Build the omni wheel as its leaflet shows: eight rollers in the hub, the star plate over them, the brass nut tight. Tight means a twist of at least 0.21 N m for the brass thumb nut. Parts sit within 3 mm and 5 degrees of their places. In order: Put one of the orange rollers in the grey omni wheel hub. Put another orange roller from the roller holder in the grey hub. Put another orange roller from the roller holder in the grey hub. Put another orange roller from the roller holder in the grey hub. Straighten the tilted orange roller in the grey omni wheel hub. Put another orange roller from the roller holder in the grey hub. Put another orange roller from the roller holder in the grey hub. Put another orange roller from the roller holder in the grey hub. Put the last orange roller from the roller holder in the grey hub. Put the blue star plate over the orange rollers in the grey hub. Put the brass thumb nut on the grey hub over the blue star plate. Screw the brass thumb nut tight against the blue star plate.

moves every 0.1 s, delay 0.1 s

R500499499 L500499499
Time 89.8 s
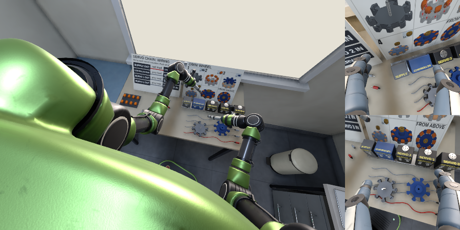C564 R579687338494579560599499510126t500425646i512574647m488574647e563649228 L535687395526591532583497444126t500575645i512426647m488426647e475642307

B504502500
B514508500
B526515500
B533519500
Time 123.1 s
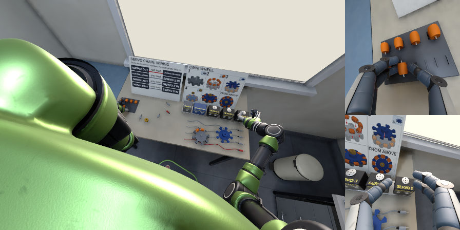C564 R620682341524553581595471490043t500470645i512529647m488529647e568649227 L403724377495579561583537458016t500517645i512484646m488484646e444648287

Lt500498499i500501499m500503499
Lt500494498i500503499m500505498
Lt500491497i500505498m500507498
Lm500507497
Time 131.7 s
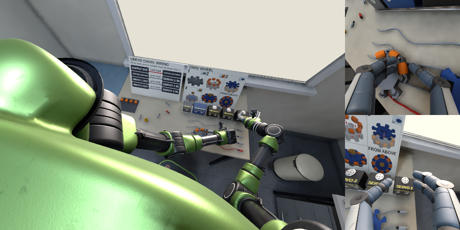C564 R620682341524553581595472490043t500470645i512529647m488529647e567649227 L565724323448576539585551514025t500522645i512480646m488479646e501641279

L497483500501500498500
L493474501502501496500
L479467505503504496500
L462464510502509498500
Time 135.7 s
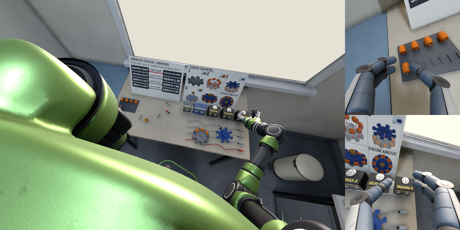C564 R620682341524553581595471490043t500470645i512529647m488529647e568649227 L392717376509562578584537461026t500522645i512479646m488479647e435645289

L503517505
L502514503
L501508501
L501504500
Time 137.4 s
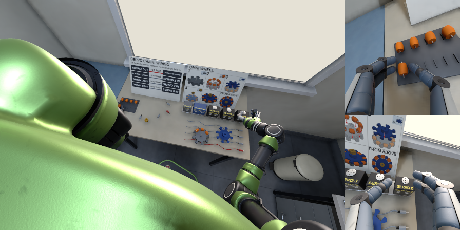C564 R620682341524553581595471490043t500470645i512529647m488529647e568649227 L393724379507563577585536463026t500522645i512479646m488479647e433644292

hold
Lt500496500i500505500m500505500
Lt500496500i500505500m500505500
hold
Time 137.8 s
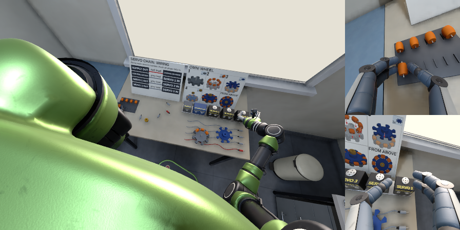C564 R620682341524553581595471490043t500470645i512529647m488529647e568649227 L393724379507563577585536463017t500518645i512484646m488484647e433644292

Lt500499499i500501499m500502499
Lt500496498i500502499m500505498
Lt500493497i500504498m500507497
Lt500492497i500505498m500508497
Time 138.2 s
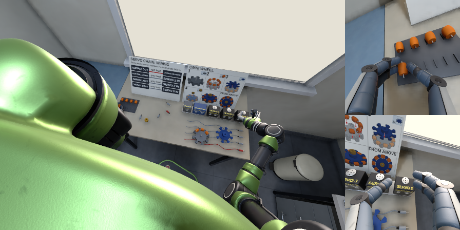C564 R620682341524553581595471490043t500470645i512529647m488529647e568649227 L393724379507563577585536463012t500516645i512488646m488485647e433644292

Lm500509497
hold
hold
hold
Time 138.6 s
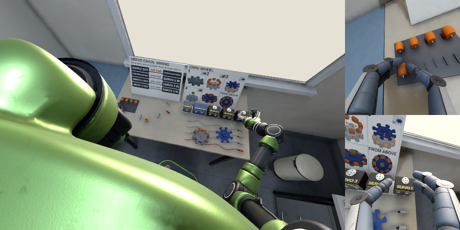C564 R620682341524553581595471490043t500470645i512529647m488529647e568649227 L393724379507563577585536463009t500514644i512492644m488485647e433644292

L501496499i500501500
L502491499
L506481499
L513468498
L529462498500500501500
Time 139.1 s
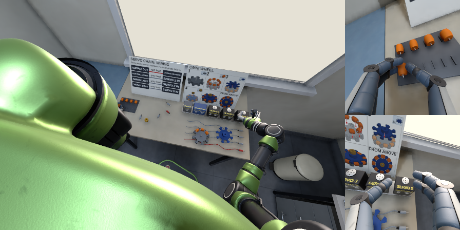C564 R620682341524553581595471490043t500470645i512529647m488529647e568649227 L395719379507563577585536463008t500514644i512493644m488485647e437646289

L550464497500501502500
L569474496500501503500
L581485494500502503500m500510496
L587493492500502503500
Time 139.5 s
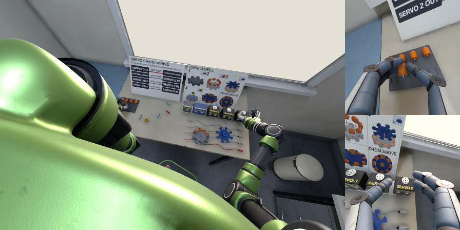C564 R620682341524553581595471490043t500470645i512529647m488529647e568649227 L413710378506564577584538462008t500514644i512493644m488485647e451650279

L588497491501502503500
L588498489501502503500
L587499487501502503500
L587499485500502503500
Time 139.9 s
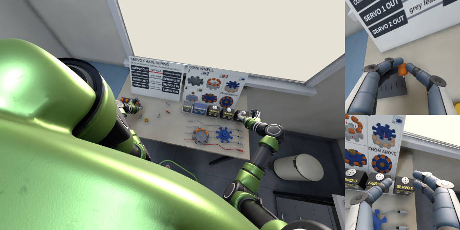C564 R620682341524553581595471490043t500470645i512529647m488529647e568649227 L437709376505564576582541460008t500514644i512493644m488485647e461651268

L586500482500502503500
L586499479500502503500
L585500476
L570499478500502502500
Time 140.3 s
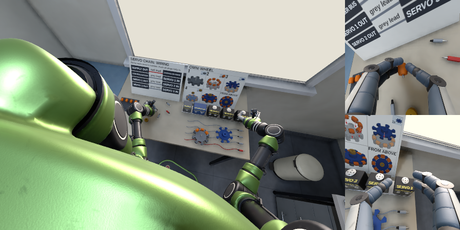C564 R620682341524553581595471490043t500470645i512529647m488529647e568649227 L468709370503565576580544459008t500514644i512493644m488485647e462649250

L545500485
L520500492
hold
hold
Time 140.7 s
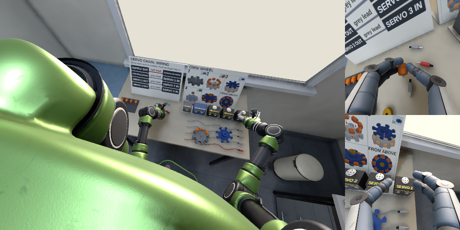C564 R620682341524553581595471490043t500470645i512529647m488529647e568649228 L480709366503565576579545458008t500514644i512493644m488485647e459649247

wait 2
L500499499
L513499494
L538499484500501501500
L560500473500501502500
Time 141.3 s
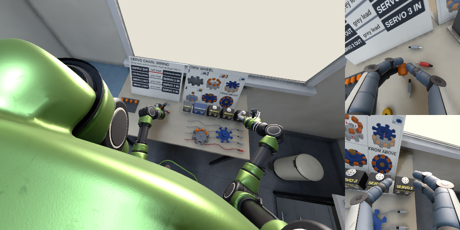C564 R620682341524553581595471490043t500470645i512529647m488529647e568649227 L480709366503565576579545458008t500514644i512493644m488485647e458649247

L574499466500501503500
L577499461499502503500
L578499458499502503500
L577499455499502503500t500495499m500511496
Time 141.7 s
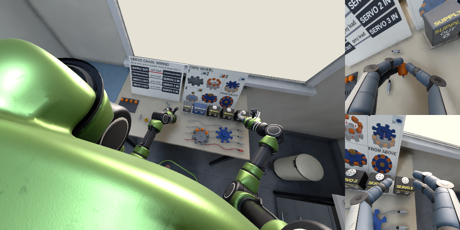C564 R620682341524553581595471490043t500470645i512529647m488529647e568649228 L504709355501566575576548457008t500514644i512493644m488485647e447648249

L576499453500502503500
L575499451500502503500
L573499449499502503500
L572499448499502503500
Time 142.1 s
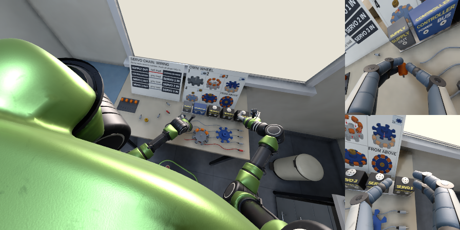C564 R620682341524553581595471490043t500470645i512529647m488529647e568649227 L528709341500566575574551455008t500515645i512493644m488485647e446650260

L571499446499502503500t500493498i500501500
L570500445499502503500
L569501444499502503500
L560508450
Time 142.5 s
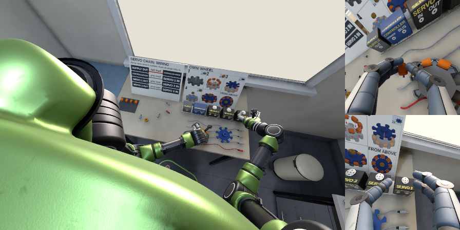C564 R620682341524553581595471490043t500470645i512529647m488529647e568649227 L548710326499566575571553454008t500515645i512494644m488485647e454651267

L546520461498501502500
L529526474
L515524486
L506516494
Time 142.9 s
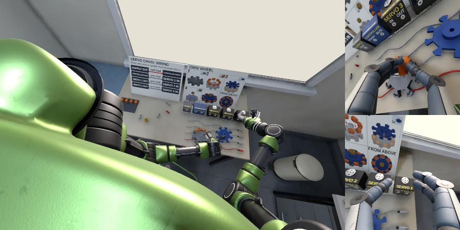C564 R620682341524553581595472490043t500470645i512529647m488529647e567649228 L564715313498567574569555453008t500515645i512494644m488485647e469651270

hold
hold
hold
hold
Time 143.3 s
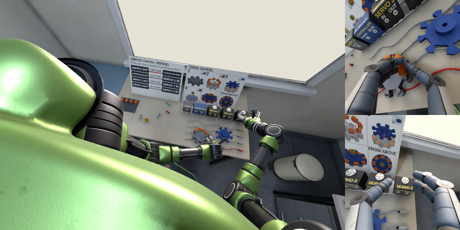C564 R620682341524553581595471490043t500470645i512529647m488529647e567649227 L566719311498568574569554452008t500515645i512494644m488485647e472650270

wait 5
L498500500
hold
hold
hold
L499503501500501500500
L499506501499502501500
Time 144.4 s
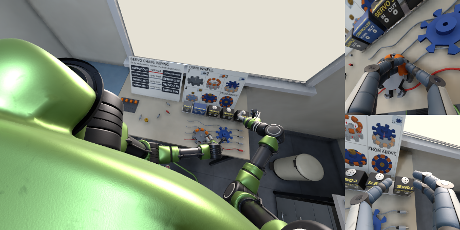C564 R620682341524553581595471490043t500470645i512529647m488529647e567649227 L566719311498568573569554452008t500515645i512494644m488485647e472650270

L499507501
L499506501
L500505501500501500500
L500504501501501499500
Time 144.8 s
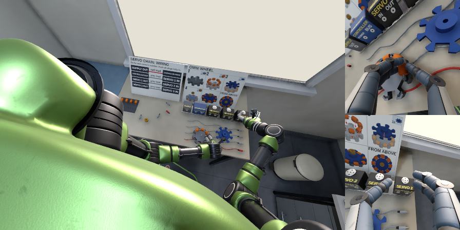C564 R620682341524553581595471490043t500470645i512529647m488529647e567649227 L566721312499568573568554450008t500515645i512494644m488485647e472650270

L499505500505500498500
L498506498508500497500
L498507497509500497500m500512496
L498506497508500497500
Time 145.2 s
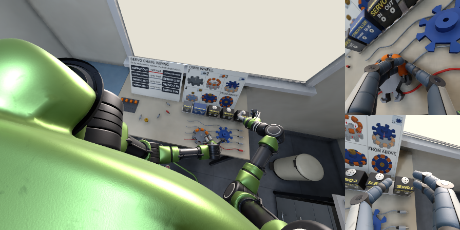C564 R620682341524553581595471490043t500470645i512529647m488529647e567649227 L566723312500566576568555452008t500515645i512494644m488485647e472650270

L499504497506500498500
hold
hold
hold
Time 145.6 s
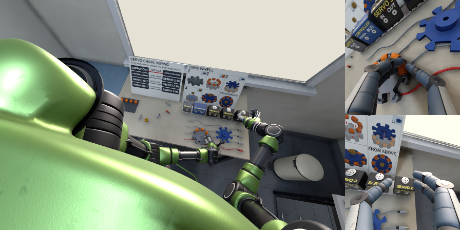C564 R620682341524553581595471490043t500470645i512529647m488529647e567649227 L566724311501560580570557456008t500515645i512494644m488485647e473650270

L499500500
hold
Lt500497499m500506498
Lt500501500m500501500
Lt500502500i500498500m500498500
Lt500503500i500497500m500497500
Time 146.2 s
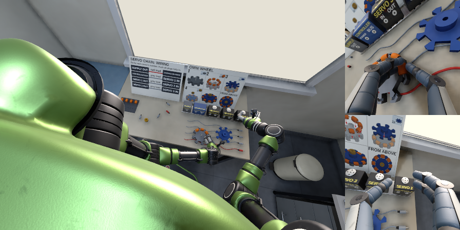C564 R620682341524553581595472490043t500470645i512529647m488529647e567649228 L566724311501559580570557457009t500515645i512494644m488485647e473650270

Lt500503500i500495500m500496500
Lt500505500i500490501m500495500
Li500490502
Li500491502
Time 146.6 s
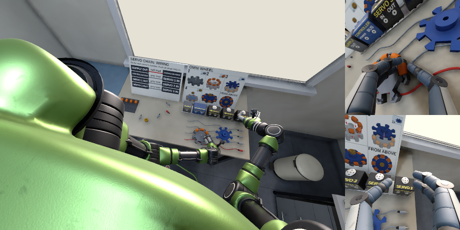C564 R620682341524553581595471490043t500470645i512529647m488529647e567649227 L566724311501559580570557457017t500519645i512489644m488481647e473650270

hold
Li500496501m500500499
hold
hold
L499497499
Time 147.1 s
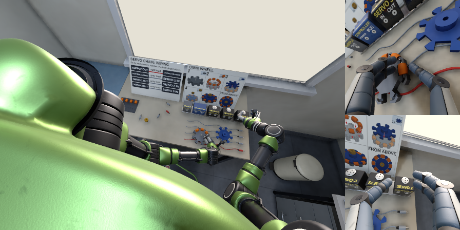C564 R620682341524553581595472490043t500470645i512529647m488529647e567649227 L566724311501559580570557457025t500522645i512480646m488479646e473650270

L499494499
L498488500499501499500
L497479501498501499500
L492472505494503497500
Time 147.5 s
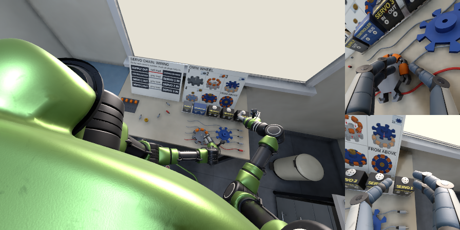C564 R620682341524553581595472490043t500470645i512529647m488529647e567649227 L566721311502560580570556456025t500522645i512479646m488479646e470651270

L487468509488505494500
L480472513482508491500
L477478516478510489500
L474486518475512487500
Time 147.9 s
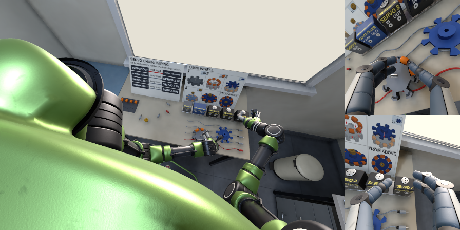C564 R620682341524553581595472490043t500470645i512529647m488529647e567649228 L562714314510570571570545445026t500522645i512479646m488479646e462651269

L474492519474512486500
L474496519474512486500
L475498519475512486500
L475501519476512486500
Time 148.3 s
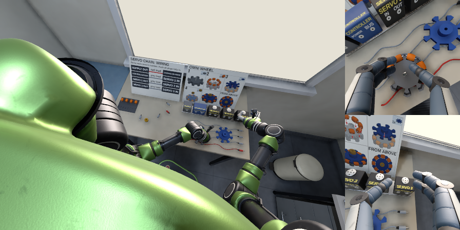C564 R620682341524553581595471490043t500470645i512529647m488529647e568649227 L554712320529584546566517427026t500522645i512479646m488479646e453651265

L475505519477511487500
L477509518481509489500
L480512515486507492500
L486511511491504495500
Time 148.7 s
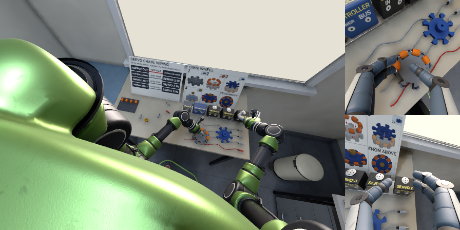C564 R620682341524553581595471490043t500470645i512529647m488529647e568649227 L547714325545587520557490419026t500522645i512479646m488479646e455651264

L491507506
hold
hold
L499500499500500500500
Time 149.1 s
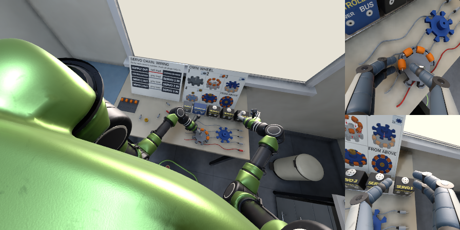C564 R620682341524553581595471490043t500470645i512529647m488529647e568649227 L544716327548587514555483418026t500522645i512479646m488479646e458651266

hold
hold
L500499500
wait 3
L500499499
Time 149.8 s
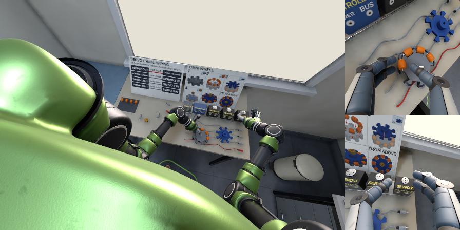C564 R620682341524553581595471490043t500470645i512529647m488529647e568649227 L544716327548587514555483418026t500522645i512479646m488479646e458651266

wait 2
L504509500501500500500
L507518501501499499500
L507521502
L504517502
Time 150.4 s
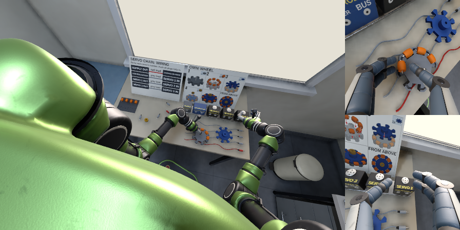C564 R620682341524553581595471490043t500470645i512529647m488529647e568649227 L546719328548586515555483418026t500522645i512479646m488479646e459651267

L502510501501500500500
hold
hold
hold
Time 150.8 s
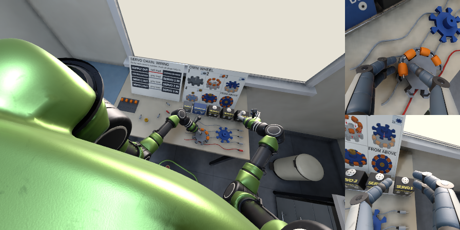C564 R620682341524553581595471490043t500470645i512529647m488529647e568649227 L547723328548586515555484418026t500522645i512479646m488479646e460651269

hold
Lt500496500i500504500m500504500
hold
Lt500496500i500505500m500504500
Lt500496500i500505500m500504500
Lt500496500i500504500m500504500
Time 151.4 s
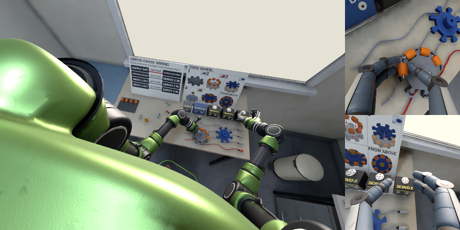C564 R620682341524553581595471490043t500470645i512529647m488529647e568649227 L547723328548586515555484418019t500518645i512483646m488482646e460651269

Lt500501500i500504500m500504500
Lt500499500i500501500m500501500
Lt500495498i500502499m500503499
Lt500492497i500503498m500504498
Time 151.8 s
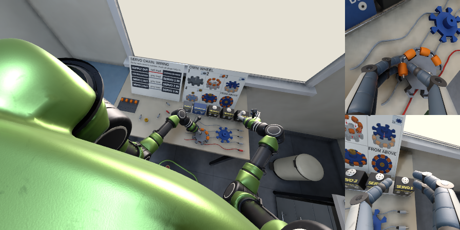C564 R620682341524553581595471490043t500470645i512529647m488529647e568649227 L547723328548586515555484418015t500518646i512487646m488484647e460651269

Lt500495498i500502499m500503498
Lt500495498i500502499m500505498
Lt500496499i500501500m500506498
Lm500507498
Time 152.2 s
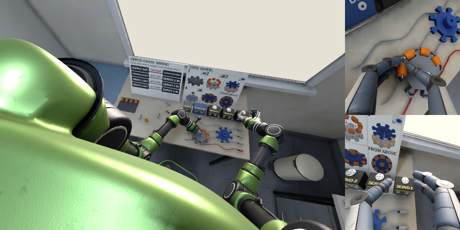C564 R620682341524553581595471490043t500470645i512529647m488529647e567649227 L547723328548586515555484418011t500515644i512489645m488483646e460651269

Li500501500
hold
Lt500495499
Lm500507498
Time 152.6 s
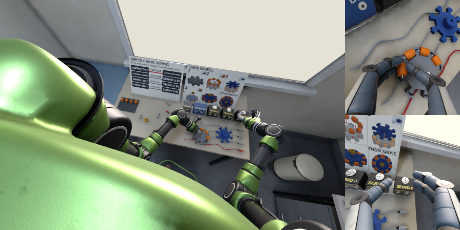C564 R620682341524553581595471490043t500470645i512529647m488529647e568649227 L547723328548586515555484418010t500515645i512490645m488483647e460651269

Li500501500
L499499499m500508498
L499498500t500495498
L499496500t500494498i500501500m500509497
L500494500i500501500
L500493499501500498500m500510497
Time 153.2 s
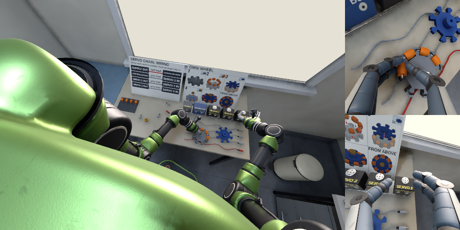C564 R620682341524553581595471490043t500470645i512529647m488529647e568649227 L547722328548586515555484418010t500514645i512491645m488483647e460651269

L499492499502502496500i500501500
L498493499503504493500t500494498
L497495500505506490500i500502499
L497496500507508487500t500493498m500511496
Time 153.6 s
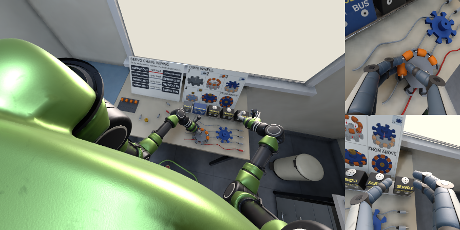C564 R620682341524553581595471490043t500470645i512529647m488529647e568649227 L547720328553584516552483416009t500514645i512492645m488483647e459651268

L496497499509510484500
L496498499509510484500
L497498499508509485500
L498499500506507488500
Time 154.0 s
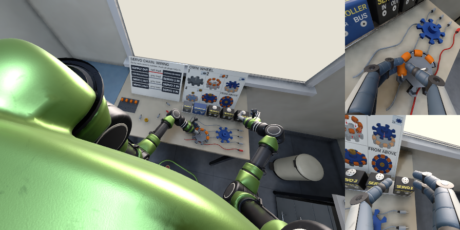C564 R620682341524553581595471490043t500470645i512529647m488529647e568649227 L546719328567572517541483410008t500514645i512494644m488483647e458651266

L498499500505505491500
hold
L499499499502502497500
hold
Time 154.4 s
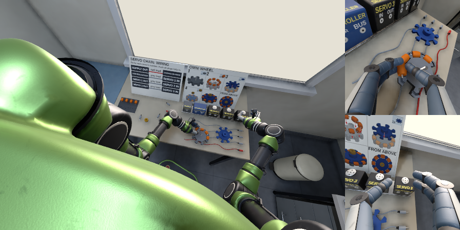C564 R620682341524553581595471490043t500470645i512529647m488529647e568649227 L546719328575565517534485407008t500514645i512494644m488483647e459651267

Lt500494498
hold
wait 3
L499503499500498500500
L499506498500496500500
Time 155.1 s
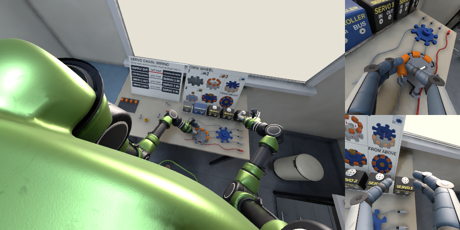C564 R620682341524553581595471490043t500470645i512529647m488529647e568649227 L546719328575564516533485407008t500514645i512494644m488483647e459651267

L500507498500496500500
L500506498
L501505500
L501505500501499499500
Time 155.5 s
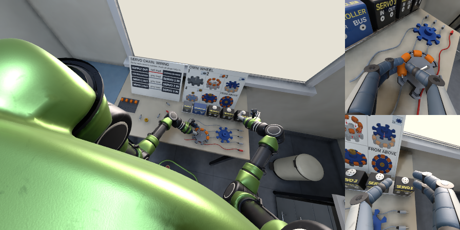C564 R620682341524553581595471490043t500470645i512529647m488529647e568649227 L546721328574564519537485408008t500514645i512494644m488483647e458651266

L500505500502500496500
L498506499504500493500
L497506498505500491500
L497506498505499492500
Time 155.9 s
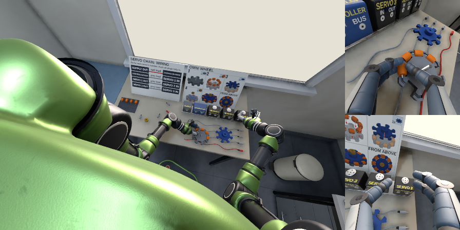C564 R620682341524553581595471490043t500470645i512529647m488529647e568649227 L546723328577560521536486408008t500514645i512494644m488484647e459651267

L497504498
hold
hold
hold
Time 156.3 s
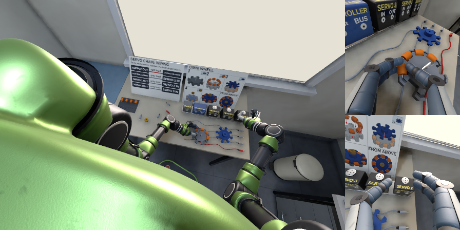C564 R620682341524553581595471490043t500470645i512529647m488529647e568649227 L545724328580555523536487408008t500514645i512494644m488484647e459651266

hold
Lt500497499m500506498
Lt500499500m500501500
Lt500502500i500498500m500498500
Lt500503500i500497500m500497500
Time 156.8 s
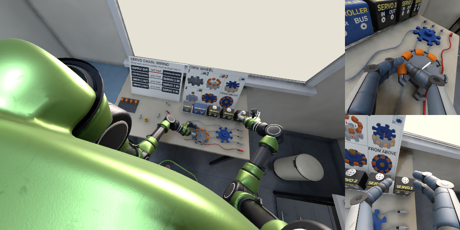C564 R620682341524553581595471490043t500470645i512529647m488529647e568649227 L545724328580555523536487408010t500515646i512494644m488482647e459651266

Lt500504499i500495500m500496499
Lt500506500i500491501m500495500
Li500490502m500498500
Li500491502
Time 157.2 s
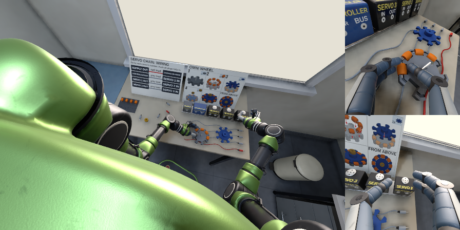C564 R620682341524553581595471490043t500470645i512529647m488529647e568649227 L545724328580555523536487408020t500520645i512487644m488478647e459651266

hold
Li500496501
hold
L500499499500501499500
L500497499
